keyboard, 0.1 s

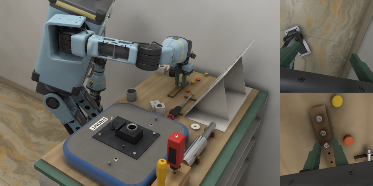R 208 769 1290, 1 100 0, 82 -1 -57, 26. L -322 1308 1672, -4 100 9, 56 -6 83, 110. Base. Camera 1648, 0 54 84, 100 0 0

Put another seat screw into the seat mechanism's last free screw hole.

R> x26
